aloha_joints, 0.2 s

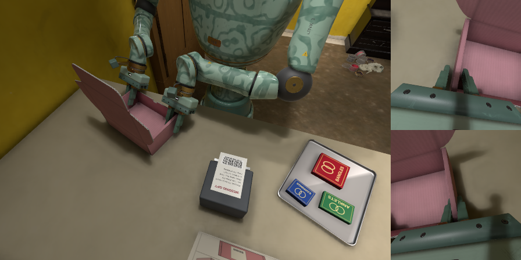R joints 23 31 -51 106 28 -80 73, 470 -157 34, 60 5 -80, 10 -100 1, 8. L joints 37 19 -73 101 31 -103 111, 446 66 37, 60 8 -80, 11 -99 -2, 30. Torso joints 372. Base. Camera 664 402 546, -42 -42 -81, -68 73 -3
[0.638, 0.335, -1.276, 1.763, 0.547, -1.804, 1.934, 0.27, 0.399, 0.547, -0.886, 1.856, 0.487, -1.397, 1.282, 0.08, 0.372, 0.000, 0.000, 0.000]

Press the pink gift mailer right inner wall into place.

[0.642, 0.335, -1.274, 1.763, 0.551, -1.805, 1.931, 0.27, 0.394, 0.534, -0.903, 1.810, 0.454, -1.363, 1.280, 0.05, 0.370, 0.000, 0.000, 0.001]
